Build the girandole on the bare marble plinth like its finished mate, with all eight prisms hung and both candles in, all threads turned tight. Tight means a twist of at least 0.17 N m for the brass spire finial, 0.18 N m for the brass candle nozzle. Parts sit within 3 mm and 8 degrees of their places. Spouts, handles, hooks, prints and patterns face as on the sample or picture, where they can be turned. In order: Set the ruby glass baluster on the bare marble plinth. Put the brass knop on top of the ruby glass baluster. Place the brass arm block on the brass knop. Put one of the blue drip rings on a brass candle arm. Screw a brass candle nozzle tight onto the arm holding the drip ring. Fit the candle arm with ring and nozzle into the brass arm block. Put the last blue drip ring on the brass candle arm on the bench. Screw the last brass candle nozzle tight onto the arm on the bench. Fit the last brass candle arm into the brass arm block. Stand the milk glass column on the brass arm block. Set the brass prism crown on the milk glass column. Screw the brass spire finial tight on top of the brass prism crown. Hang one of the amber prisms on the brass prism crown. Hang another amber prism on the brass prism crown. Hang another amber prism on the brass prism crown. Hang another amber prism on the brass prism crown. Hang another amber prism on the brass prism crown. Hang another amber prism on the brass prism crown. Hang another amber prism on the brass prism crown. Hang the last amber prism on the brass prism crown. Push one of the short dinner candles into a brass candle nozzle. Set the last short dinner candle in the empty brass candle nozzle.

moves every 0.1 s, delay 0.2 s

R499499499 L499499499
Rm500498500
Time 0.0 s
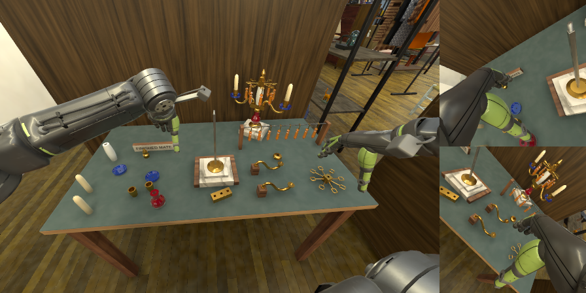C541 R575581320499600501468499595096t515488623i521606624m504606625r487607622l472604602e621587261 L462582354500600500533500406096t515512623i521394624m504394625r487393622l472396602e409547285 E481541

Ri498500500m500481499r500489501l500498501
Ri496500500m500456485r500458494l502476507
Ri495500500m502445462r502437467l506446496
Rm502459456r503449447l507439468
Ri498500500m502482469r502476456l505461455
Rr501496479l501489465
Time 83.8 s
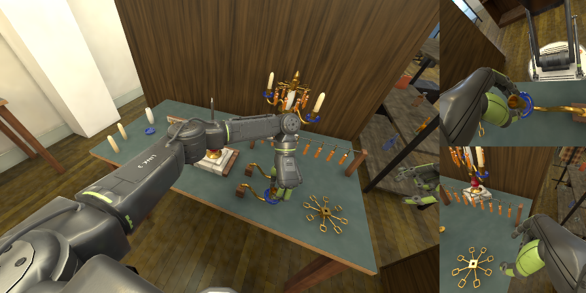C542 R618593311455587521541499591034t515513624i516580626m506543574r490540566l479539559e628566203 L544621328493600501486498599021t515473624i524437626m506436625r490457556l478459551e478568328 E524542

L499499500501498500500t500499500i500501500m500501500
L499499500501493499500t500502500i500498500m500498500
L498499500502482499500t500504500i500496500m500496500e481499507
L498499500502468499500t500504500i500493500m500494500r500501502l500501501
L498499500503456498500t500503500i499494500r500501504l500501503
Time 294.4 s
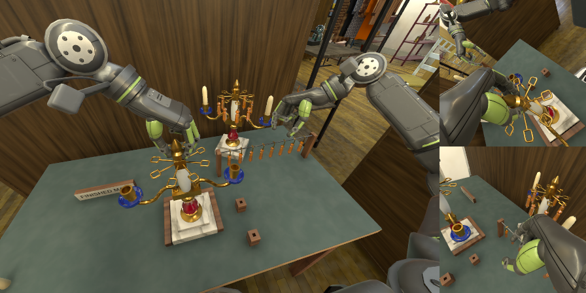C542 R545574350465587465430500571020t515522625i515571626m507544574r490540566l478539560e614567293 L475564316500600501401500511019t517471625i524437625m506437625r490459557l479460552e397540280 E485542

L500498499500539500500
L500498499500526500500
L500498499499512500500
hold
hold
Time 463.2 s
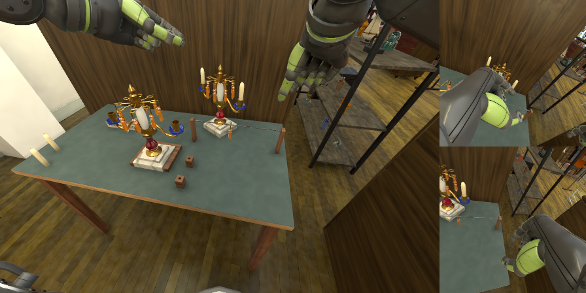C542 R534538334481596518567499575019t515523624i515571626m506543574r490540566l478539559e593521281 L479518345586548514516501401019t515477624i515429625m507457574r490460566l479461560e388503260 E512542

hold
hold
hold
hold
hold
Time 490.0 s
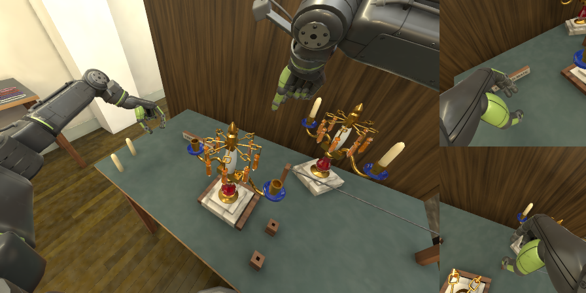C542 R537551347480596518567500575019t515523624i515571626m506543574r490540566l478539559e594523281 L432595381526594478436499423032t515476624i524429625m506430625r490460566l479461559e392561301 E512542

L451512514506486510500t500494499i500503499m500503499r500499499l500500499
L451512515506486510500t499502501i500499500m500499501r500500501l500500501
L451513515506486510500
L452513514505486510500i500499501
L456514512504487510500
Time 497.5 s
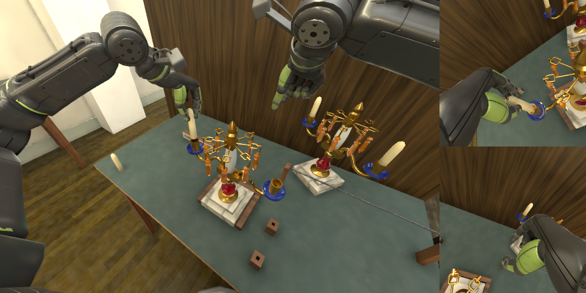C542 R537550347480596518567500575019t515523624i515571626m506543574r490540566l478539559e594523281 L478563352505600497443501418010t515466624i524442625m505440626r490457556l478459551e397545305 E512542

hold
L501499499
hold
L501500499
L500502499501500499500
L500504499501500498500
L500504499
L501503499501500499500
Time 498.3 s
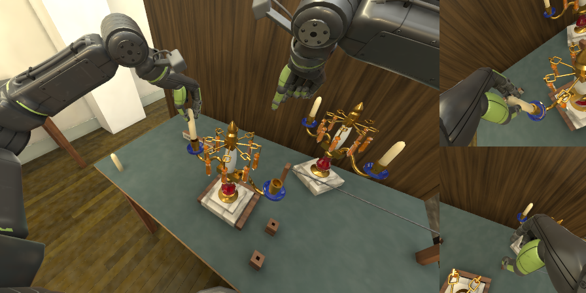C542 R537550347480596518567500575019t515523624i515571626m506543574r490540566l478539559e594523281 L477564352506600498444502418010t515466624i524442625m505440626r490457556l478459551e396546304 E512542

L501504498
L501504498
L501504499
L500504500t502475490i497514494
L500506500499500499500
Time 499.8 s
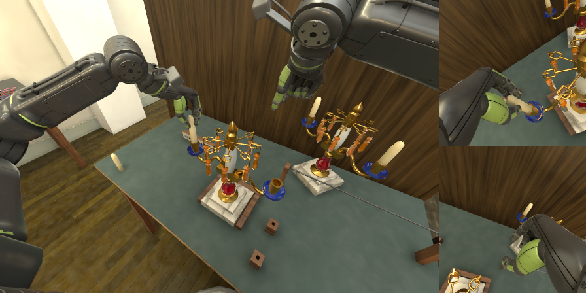C542 R537550347480596518567500575019t515523624i515571626m506543574r490540566l478539559e594523282 L477571354510599499444505417009t514466624i525443625m504440625r490457556l478459551e394550304 E512542

hold
hold
hold
hold
L501502498
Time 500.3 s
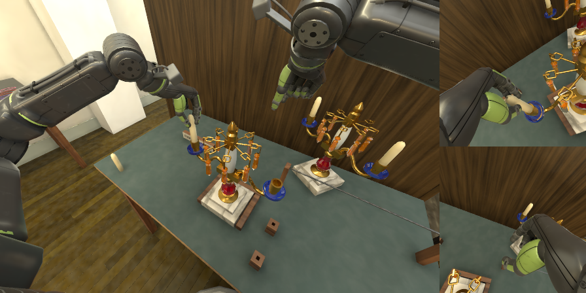C542 R537550347481596518567500575019t515523624i515571626m506543574r490540566l478539559e594523281 L477569353511599498444504417009t515466624i525443625m505440626r490457556l478459551e394550303 E512542

L501503497t503471487i496514494m500516492
L500505496499501500500t503470487i496515494
L499507496500501499500
L499508496500501498500
L500509497
L501511497
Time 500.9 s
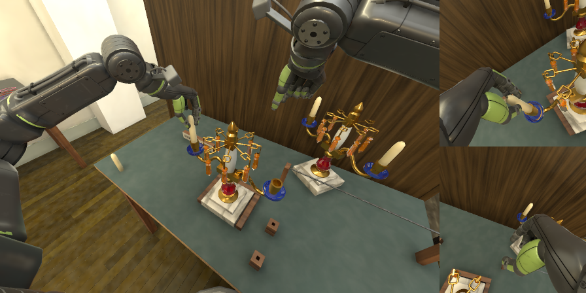C542 R537550347480596518567500575019t515523624i515571626m506543574r490540566l478539559e594523281 L477570353512599499444506418009t515465624i525443625m506439625r490457556l478459551e392551302 E512542

L501513498
L501515498
L501517498498500500500
L501518497
L501520498
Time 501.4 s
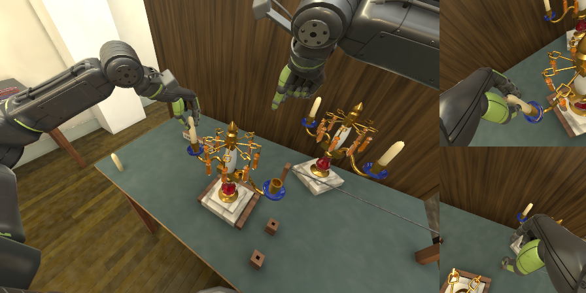C542 R537550347480596518567500575019t515523624i515571626m506543574r490540566l478539559e594523282 L477571353514599500444508418009t515465624i526443625m506439625r490457556l478459551e392552302 E512542

L501521498
L500518498
L500516498
L501516498
L501515498
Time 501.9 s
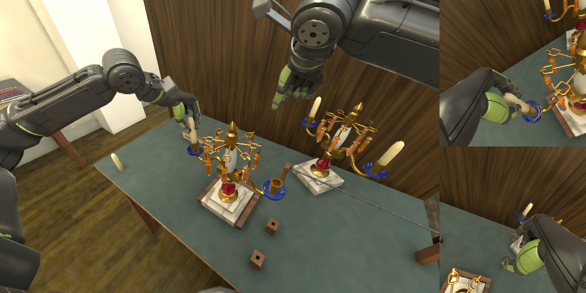C542 R537550347480596518567500575019t515523624i515571626m506543574r490540566l478539559e594523282 L477574353515599500444508418009t515465624i526443625m506439625r490457556l478459551e391553301 E512542

L501513498
L501510497498501503500
L501508497
L502506498499500502500
L502504497500500503500
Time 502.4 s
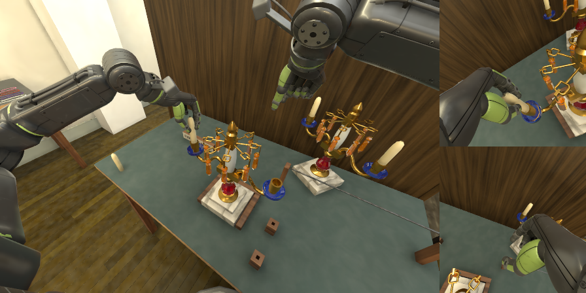C542 R537550347480596518567500575019t515523624i515571626m506543574r490540566l478539559e594523282 L477574353514599499443507418009t515465624i526443625m506439625r490457556l478459551e391553302 E512542

L502503497500500503500
L502501497500500503500
L502500497
hold
hold
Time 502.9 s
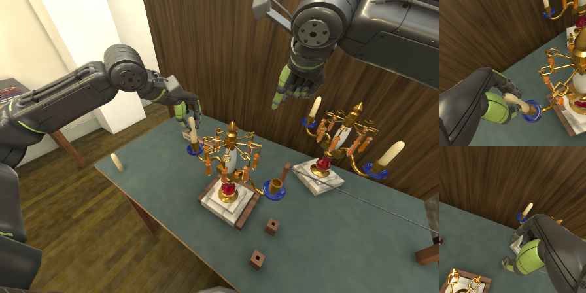C542 R537550347480596518567500575019t515523624i515571626m506543574r490540566l478539559e594523281 L477573352510599500443506418009t515465624i526443625m506439625r490457556l478459551e393551302 E512542

L500499499500500500500
hold
hold
L500500499
L500499499
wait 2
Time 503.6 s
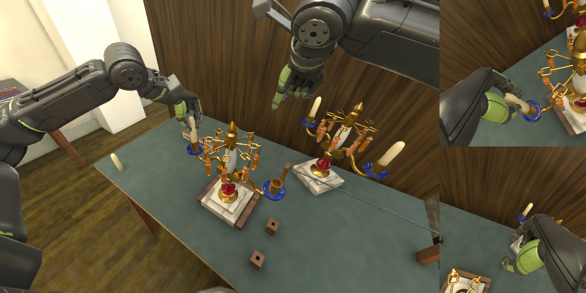C542 R537550347480596518567500575019t515523624i515571626m506543574r490540566l478539559e594523281 L478572352510599500443506418009t515465624i526443625m506439625r490457556l478459551e393551302 E512542

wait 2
Lt502484495i497507498m500509497
Lt500501500i500501500m500501500
Lt500502500i500498500m500498500
Lt500504500i500496500m500496500
Lt500507499i500490499m500492499r500501502l500501501
Lt500507500i499491499m500493500r500504503l501503503
Lt500504500i498493499m500498500r500501505l501502505
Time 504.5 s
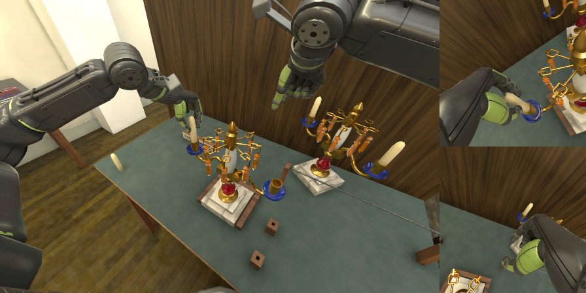C542 R537550347480596518567500575019t515523624i515571626m506543574r490540566l478539559e594523281 L477572352510599500443506418019t515470624i526437626m506434625r490457556l478459551e393551302 E512542

Li498499500r500501504
L501493498500500501500r500499505
L501484498499500503500l500500502
L501477498498501504500r500500503
L501474499497501504500r500500502l500500502
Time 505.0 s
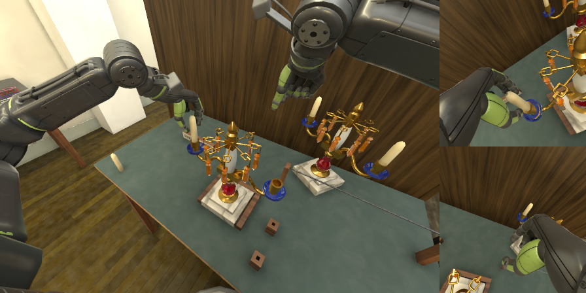C542 R537550347481596518567500575019t515523624i515571626m506543574r490540566l478539559e594523281 L477569352508600500443504418027t515474624i524432625m506432625r490459563l479461557e394550303 E512542

L501478499498500504500
L501488499499500502500r500501501l500500502
Lr500501501
hold
hold
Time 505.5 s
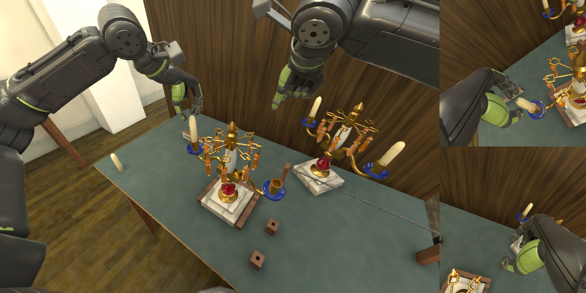C542 R537550347480596518567500575019t515523624i515571626m506543574r490540566l478539559e594523281 L477561351504600496443499418027t515474624i524432625m506432625r490460566l478461559e398545306 E512542

Lt500496500i500504500m500505500l501500500
hold
Lt500496500i500504500m500505500
Lt500496500i500504500m500505500
Lt500496500i500504500m500505500
Li500504500m500505500
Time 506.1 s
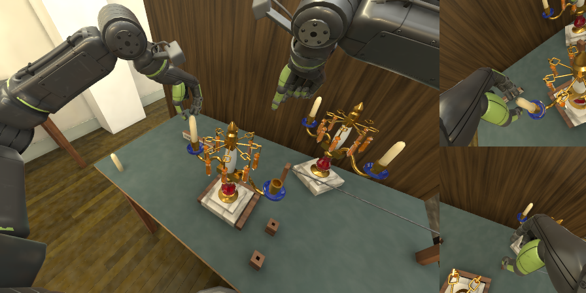C542 R537550347480596518567500575019t515523624i515571626m506543574r490540566l478539559e594523281 L477561351504600496443499418018t515470624i524437625m506438625r490460566l479461559e398545306 E512542

Lt499496500i500504500m500505500
Lt499496500i500504500m500505500
Lt500496500i500505500m500505500
Lt500496500i500505500m500505500
Lt500496500
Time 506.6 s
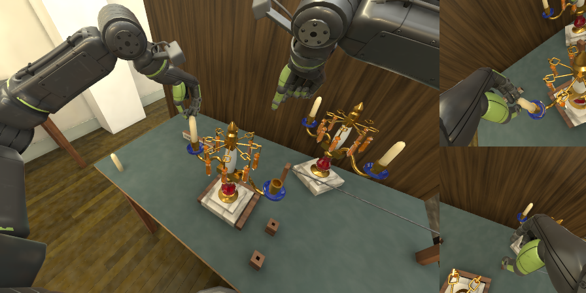C542 R537550347480596518567500575019t515523624i515571626m506543574r490540566l478539559e594523281 L477561351504600496443499418005t515464624i524442625m506445626r490460566l479461559e398545306 E512542

Lt500496500i500499500
Lt500496500
Lt500497499i499503499m500502499
Lt501493497i499507498m500504497r500500498l500500498
Lm500505498r500500497
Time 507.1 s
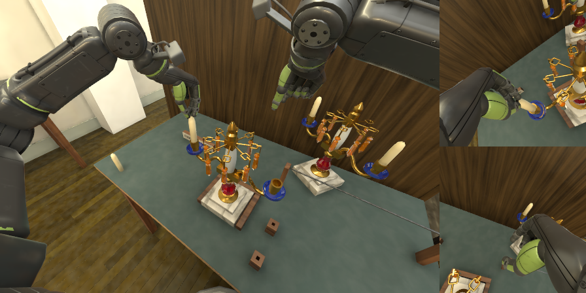C542 R537550347480596518567500575019t515523624i515571626m506543574r490540566l478539559e594523281 L477561351504600496443499418000t515459625i524444626m506449626r490460566l479461559e398545306 E512542

Li499504499l500500497
Lr500500497
L500501499l501499498
L500503499r500499498l500499498
L500505499499500499500r500499498
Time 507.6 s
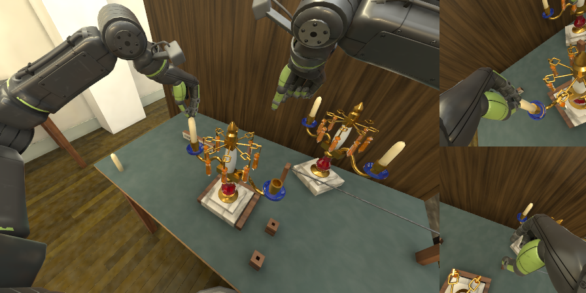C542 R537550347480596518567500575019t515523624i515571626m506543574r490540566l478539559e594523281 L477561352504600496443499418000t516458624i523448625m507451625r490460562l479461556e398545306 E512542

L500506499
L499508500499500499500
L499509500498500499500
L500511499r500500501
L500512499l500500501
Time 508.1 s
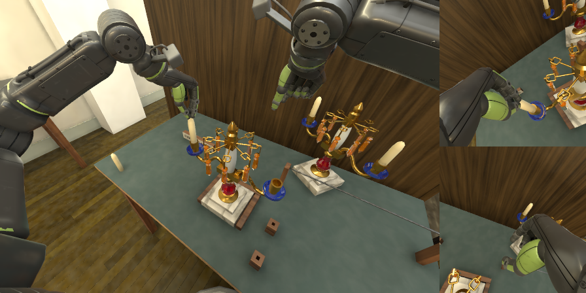C542 R537550347480596518567500575019t515523624i515571626m506543574r490540566l478539559e594523281 L477563352507600495443500418000t516459624i523449625m506452624r490459560l478460555e397547306 E512542

L500513499499500500500
L500515499498500500500i499504499
L500516499
L499517499498500501500
L499519499498500501500
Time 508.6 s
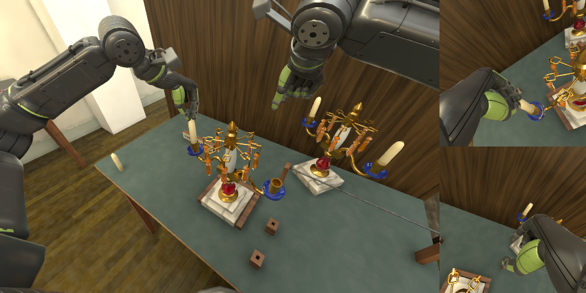C542 R537550347480596518567500575019t515523624i515571626m506543574r490540566l478539559e594523282 L477564353508600495443501418000t516459624i524447626m506454624r490459561l478460555e396548306 E512542

L500520499
L500522499
L500524499
L500500501499500500500
L500500501498500502500
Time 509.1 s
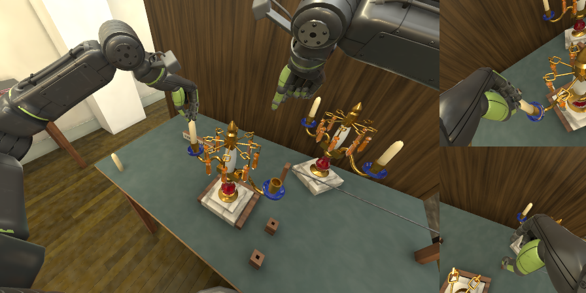C542 R537550347480596518567500575019t515523624i515571626m506543574r490540566l478539559e594523282 L477565353510599496443502418000t516460624i524447626m506455623r490459561l478460555e395549306 E512542

L500504501
Lt500493498i499504498r500500501
hold
hold
L500505499500500500500
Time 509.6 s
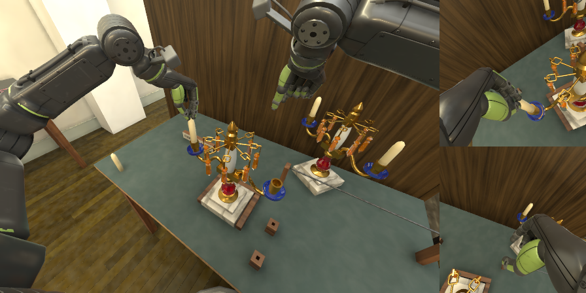C542 R537550347480596518567500575019t515523624i515571626m506543574r490540566l478539559e594523281 L477564353509599494443500418000t516460624i524447626m506453624r490459562l478460556e396548305 E512542

L500506499499500501500
L500512498499500502500
L500518498500500503500
L502513497500500504500
L503505496500500505500
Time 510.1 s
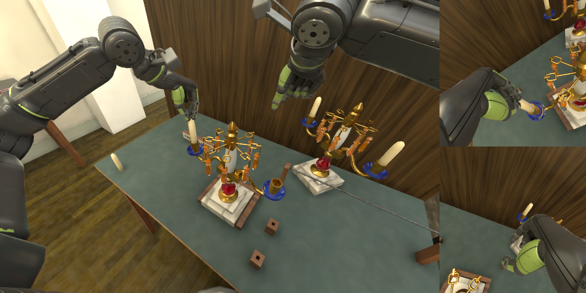C542 R537550347480596518567500575019t515523624i515571626m506543574r490540566l478539559e594523282 L476565353508600496443501418000t516460624i524446626m506454623r490459562l478460556e396549305 E512542

L503498498500500504500
L501492499
L499491499
hold
hold
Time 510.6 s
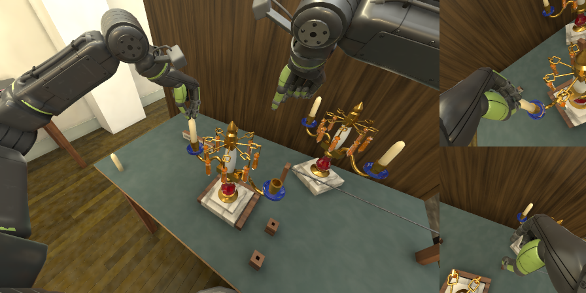C542 R537550347480596518567500575019t515523624i515571626m506543574r490540566l478539559e594523281 L477562352503600496443498418000t516458624i524448625m507452625r490459562l478460556e398546306 E512542

Lt499494498m499501499r500500499l501500500
L501499499t500493498i499504499m499502499l501500499
Lt500492497m499503498r499499498
L501501497t500491497i499505499l500500499
L501502495t500490496i498505498m500504497
L502503494t500493498i499504499m500503499
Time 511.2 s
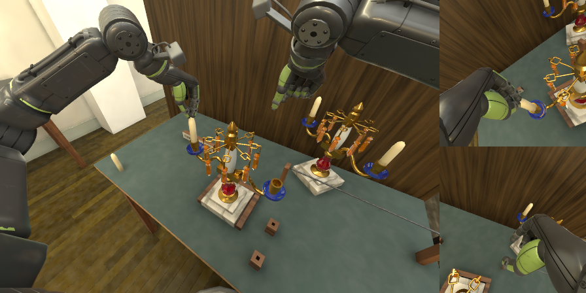C542 R537550347480596518567500575019t515523624i515571626m506543574r490540566l478539559e594523281 L477562352503600496443499418000t516457623i524449625m506452624r490459561l479460555e398546306 E512542

L502504495t500496499i499503499m500502500
L501505496r500500501l500500501
L501507497m500502499
L501508498t500495498
L501509499
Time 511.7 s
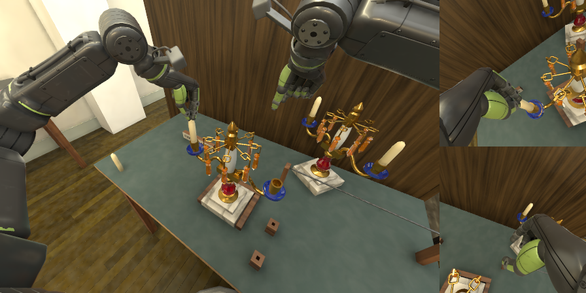C542 R537550347481596518567500575019t515523624i515571626m506543574r490540566l478539559e594523281 L477563350504600497443499418000t516458624i524449626m506453624r490459561l478460555e398547306 E512542

L500509500
L498509501r500500501
L497510502
L496510504
L495510504
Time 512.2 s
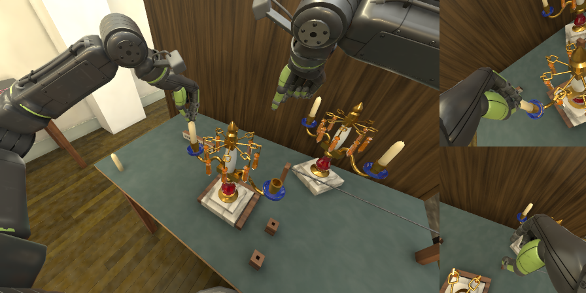C542 R537550347480596518567500575019t515523624i515571626m506543574r490540566l478539559e594523282 L477564351504600497443500418000t516458624i524449625m506454623r490459561l478460555e397548306 E512542

L495510503
hold
hold
hold
L498510501
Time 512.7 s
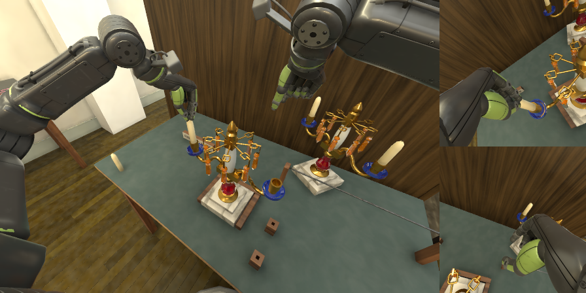C542 R537550347480596518567500575019t515523624i515571626m506543574r490540566l478539559e594523282 L475564353505600497443500418000t516458624i524449625m506454623r490459562l478460555e396548306 E512542

L497510502
L496509502t499493498i498505498m500501500l501500500
L497509502t499492498i498506498r500500499
L498509501t499495499i498505498
hold
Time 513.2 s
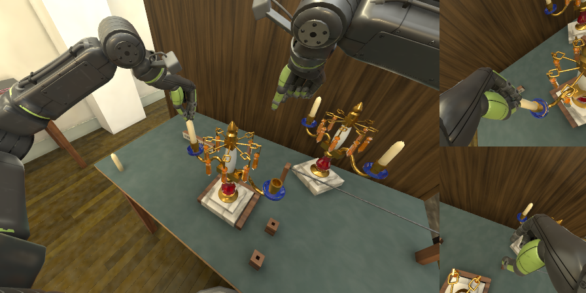C542 R537550347480596518567500575019t515523624i515571626m506543574r490540566l478539559e594523282 L474565354504600497443500418000t517458624i525447626m505454623r490459562l478460556e396549305 E512542

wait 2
L500509499
L500511498
L500513498
L501514498
L502516497
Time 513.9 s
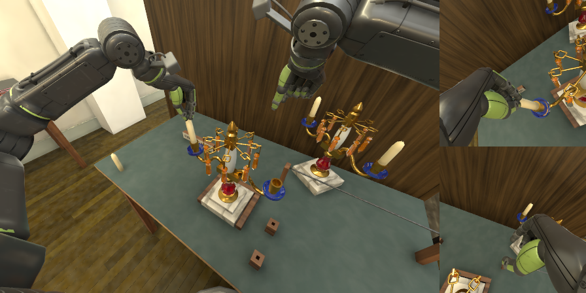C542 R537550347480596518567500575019t515523624i515571626m506543574r490540566l478539559e594523282 L474565355505600497443500418000t517458624i525446626m505454623r490459561l479460555e396549305 E512542

L502517497
L501518498
hold
hold
hold
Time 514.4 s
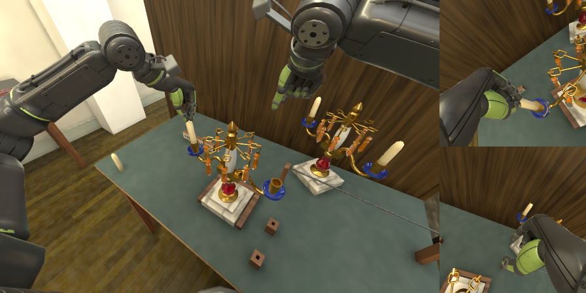C542 R537550347480596518567500575019t515523624i515571626m506543574r490540566l478539559e594523282 L474566355505600498443501418000t517458624i524447626m505455623r490459561l479460555e396550305 E512542

L501516498
L501518498
L501519498
L501519498
L501519498
hold
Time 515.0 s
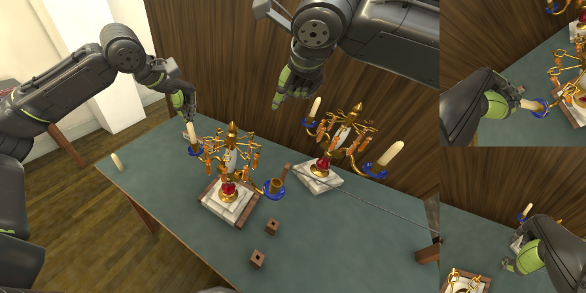C542 R537550347480596518567500575019t515523624i515571626m506543574r490540566l478539559e594523282 L474567355505600498443501418000t517458624i524447626m505455623r490459561l479460555e396550305 E512542

hold
hold
L501517498
L501519498
L501520498
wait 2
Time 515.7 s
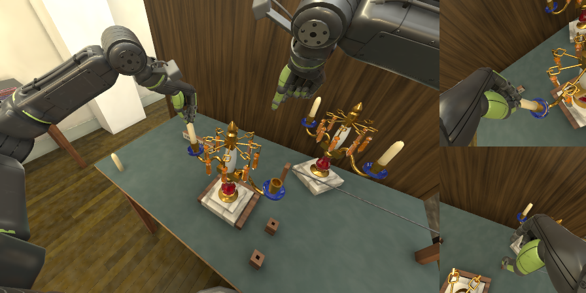C542 R537550347480596518567500575019t515523624i515571626m506543574r490540566l478539559e594523282 L475568355505600498443501418000t517458624i524447626m505455623r490459561l479460555e395551305 E512542

L501511497e499499499
L501505495
L502502495
L502500496
L502496496
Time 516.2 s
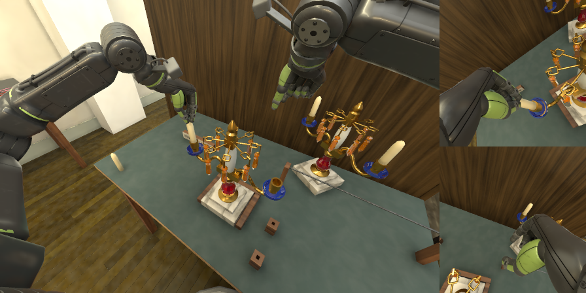C542 R537550347480596518567500575019t515523624i515571626m506543574r490540566l478539559e594523281 L475567353504600497443500418000t517458624i524446626m505455623r490459561l479460555e396548305 E512542

L502492496
L502488497t499494498r500500501
L501486499t499493497i499506498
L500490499m500500499r500500499
Lt499493497i499505498l500500499
